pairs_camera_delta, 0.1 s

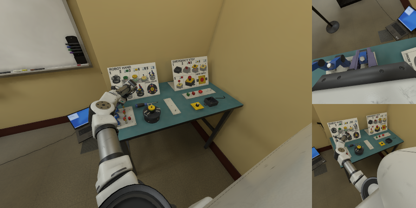R -323 22 796, -66 69 29, -32 -61 72, 19. Base. Head -26 41. Camera 1452, 0 -76 -65

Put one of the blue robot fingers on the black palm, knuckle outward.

position x=+3 y=-14 z=-12 rotation rx=+0.0 ry=+0.8 rz=+0.7 grip=-18 | head pan=+0.2 tilt=+0.0
